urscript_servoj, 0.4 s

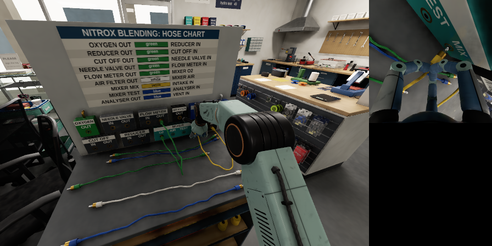R joints 6 30 71 -2 42 67, 675 -88 64, 42 -10 -90, 27 -94 22, 1, tips 0 -8 134, 7 3 128, -4 9 135. Torso joints 149. Base. Head -17 32. Camera 69 183 562, 81 -25 -53, -30 -95 0
servoj([0.1130, 0.5311, 1.2339, -0.0423, 0.7413, 1.1702])
rq_move(254)
set_thumb([0.000, -0.008, 0.134])
set_index([0.007, 0.003, 0.128])
set_middle([-0.004, 0.009, 0.135])
set_torso([0.149])
set_base([0.000, 0.000, 0.0000])
set_head([-0.3026, 0.5529])

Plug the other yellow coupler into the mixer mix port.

servoj([0.1111, 0.5656, 1.1716, -0.0432, 0.7684, 1.1707])
rq_move(248)
set_thumb([0.000, 0.007, 0.122])
set_index([-0.005, -0.002, 0.120])
set_middle([0.015, -0.008, 0.115])
